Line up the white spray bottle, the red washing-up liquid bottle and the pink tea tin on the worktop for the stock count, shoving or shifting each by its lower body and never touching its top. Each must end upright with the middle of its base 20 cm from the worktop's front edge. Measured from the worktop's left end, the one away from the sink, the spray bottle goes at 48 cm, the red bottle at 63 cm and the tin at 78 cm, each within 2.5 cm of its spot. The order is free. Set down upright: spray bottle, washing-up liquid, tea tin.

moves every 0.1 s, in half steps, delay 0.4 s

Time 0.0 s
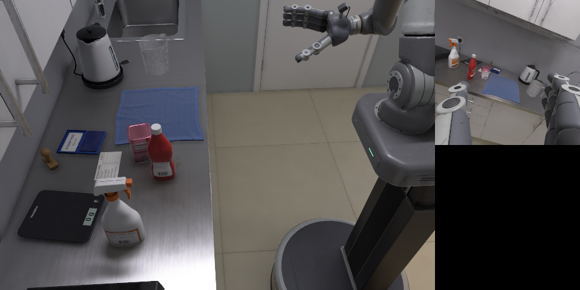C546 R563654525401514491487472595152t500408676i530590678m500590678r470590678e621556490

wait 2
Re516498500
Re529498499
Re528498497
Re524498498
Re524500498
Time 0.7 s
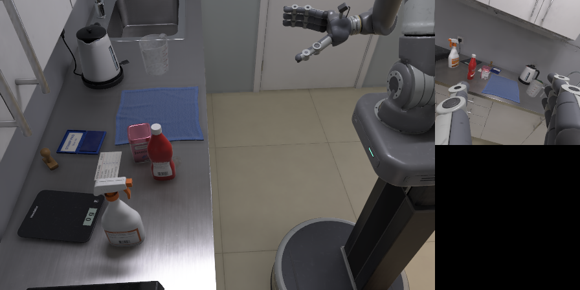C546 R563654525401514491487472595152t500408676i530590678m500590678r470590678e622555490

Rt500503500i500497500m500497500r500497500
R491506496497500495500t500511500i500489500m500489500r500489500
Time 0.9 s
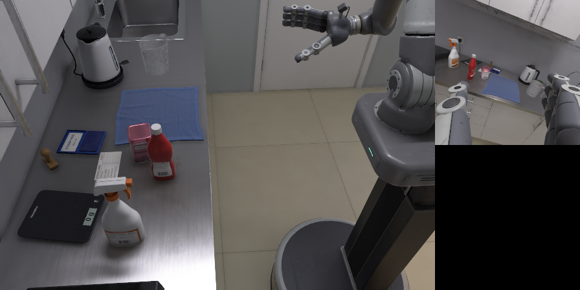C546 R563654525401514491487472595152t500408676i530590678m500590678r470590678e625555490

R475512492493500489500t500511500i500488500m500488500r500488500
R457520485491500480500t500510499i500489499m500489499r500489499
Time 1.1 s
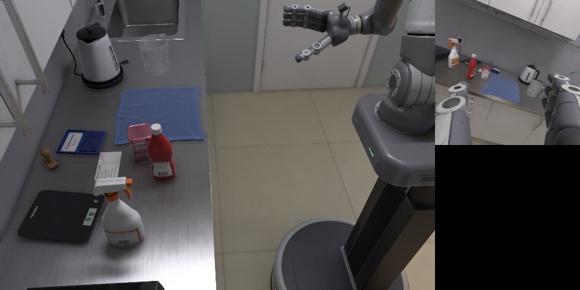C546 R563654525401514491487472595152t500408676i530590678m500590678r470590678e628555490

R443528480487502473500t500508499i500490499m500490499r500490499
R434534476483508467500t500507500i500489500m500489500r500489500
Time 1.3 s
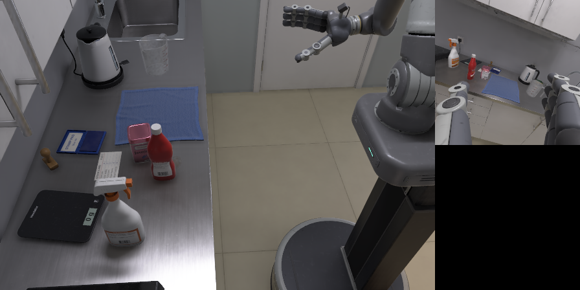C546 R563654525401514491487473595152t500409676i530588678m500588678r470588678e627555489

R429536473483512465500t500506500i500488500m500488500r500488500
R430536471483516465500t500507500i500488500m500488500r500488500
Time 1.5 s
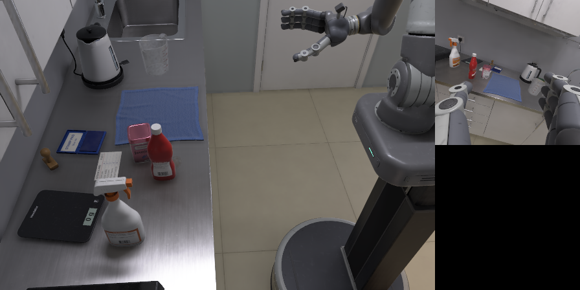C546 R560656524402519490486477596138t500418677i530579679m500579679r470579679e624554487

R434536470483518465500t500508500i500488500m500488500r500488500
R436536467485520465500t500508499i500495500m500495500r500495500
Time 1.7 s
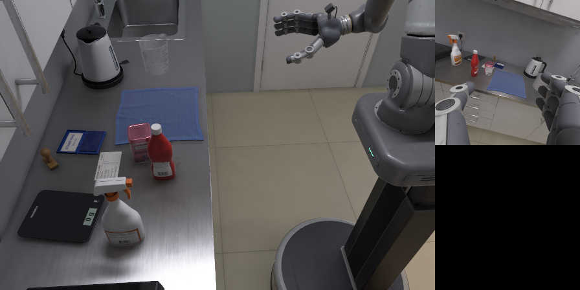C546 R553660521405529490485484598128t500422676i530573678m500573678r470573678e619551482

R437538465485520465500t500509499i500495500m500495500r500495500
R440538460487520466500t500509499i500496500m500496500r500496500
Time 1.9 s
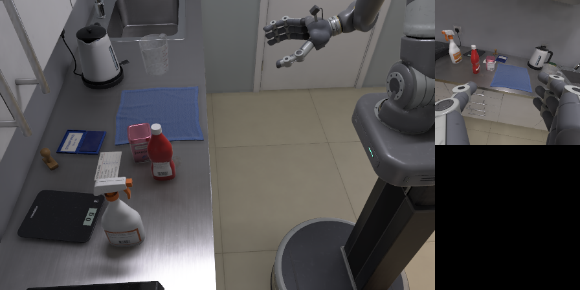C546 R545664518409540491488493599117t500425676i530566678m500566678r470566678e614549477

R441538456491518467500t500510500
R442538451494518469500t500506501i500495500m500495500r500495500
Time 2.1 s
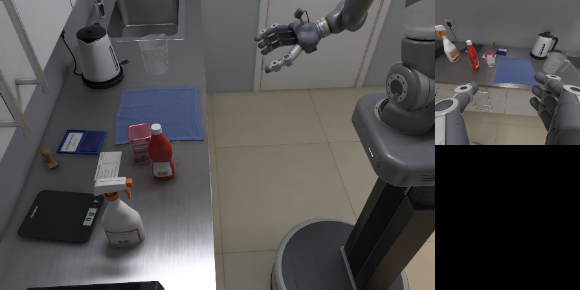C546 R538669515414551494494502600106t500430676i530559678m500559678r470559678e611547471

R443538449496518470500t500501500i500499500m500499500r500499500
R446538444500516469500t500503500
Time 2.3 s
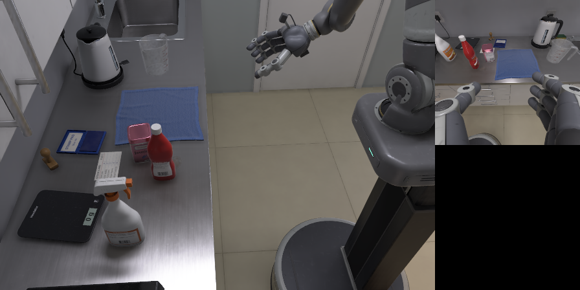C546 R531674511421561497502508600100t500434676i530558678m500558678r470558678e608546467

R448538443503514472500t500510500i500495500m500495500r500495500
R450536443508514475500t500502500i500501500m500501500r500501500
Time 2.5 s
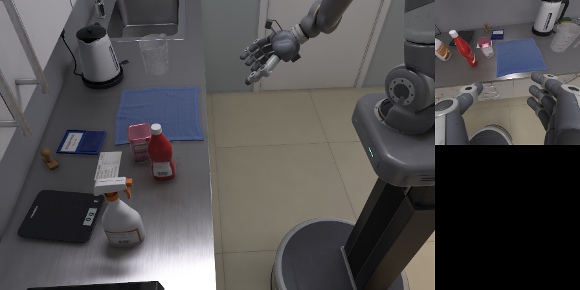C546 R525678506429570499510511599092t500439676i530555678m500555678r470555678e605546463

R456536441511512479500t500501500e457512495
R464526451512508484500e468512504
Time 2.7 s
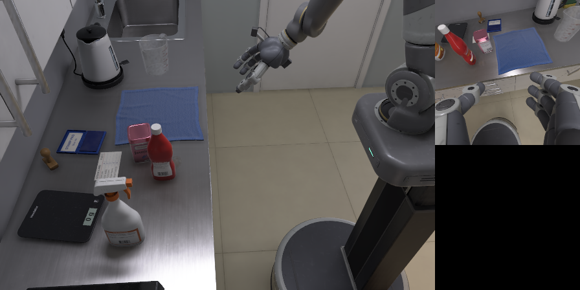C546 R519683501438578503518511598090t500440676i530554678m500554678r470554678e601546461

R475518467512506491500e474510503
R479514475511504495500t500499500e471510493
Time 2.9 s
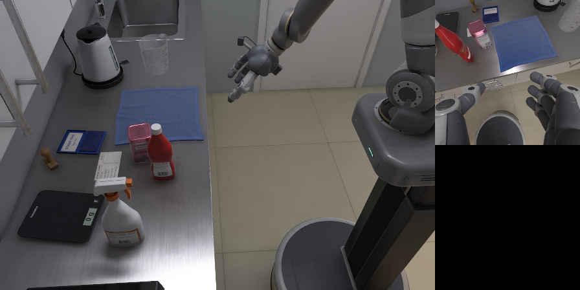C546 R513687494446584507524507597084t500445676i530552678m500552678r470552678e596547459

R477518469513504494500e464512489
R471524462517504493500e455516485
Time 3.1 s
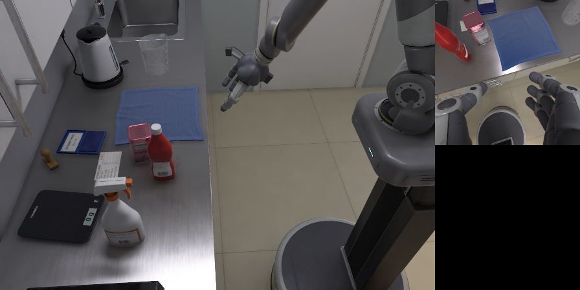C546 R508691488453587513528501596086t500444676i530554678m500554678r470554678e592549460

R466528457522504496500
R465530455525502500500
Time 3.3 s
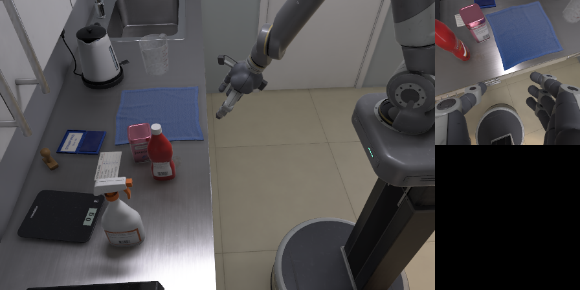C546 R506692485456588517530496595087t500444676i530554678m500554678r470554678e589550459

R466530457526498505500
R468530463526496512500
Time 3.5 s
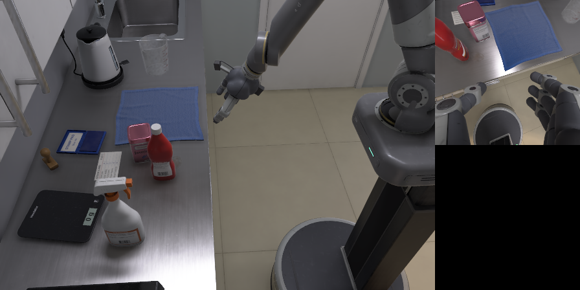C546 R503695482458588523531490595087t500444676i530554678m500554678r470554678e584552458

R467530467525492516500
R467530469522488519500
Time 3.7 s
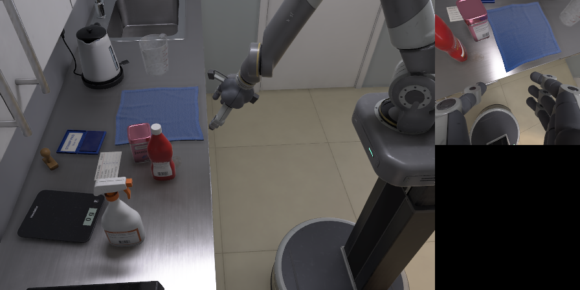C546 R499698477460586531532482593087t500444676i530554678m500554678r470554678e577555456

R469532469516484523500
R471536468512480528500
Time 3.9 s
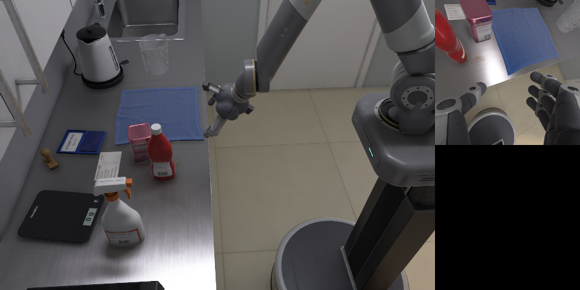C546 R496701473457582539531473591087t500444676i530554678m500554678r470554678e570559453

R471538468506476531500
R472542466497472534500e443576542
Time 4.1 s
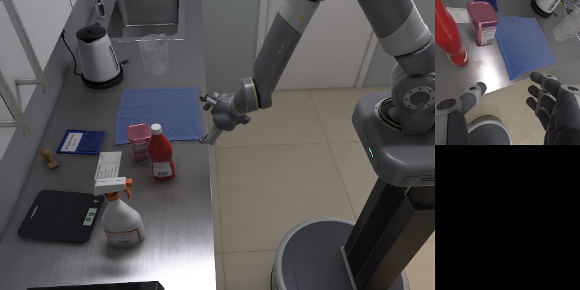C546 R492705469451575544530467589087t500444676i530554678m500554678r470554678e563564452

R474546463488470534500e447586559
R478546462481468536500
